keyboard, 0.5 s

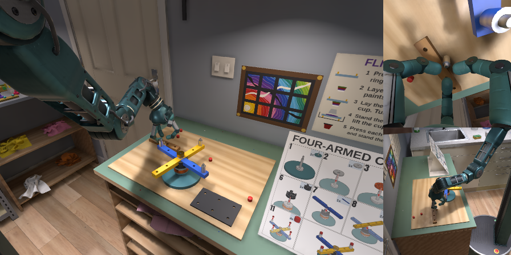R -126 480 731, 0 100 -1, -100 0 4, 21, tips 0 -19 136, 16 9 136, -17 10 136. Base. Camera 547, -1 50 87, 100 1 0

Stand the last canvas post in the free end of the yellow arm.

> f29 w2
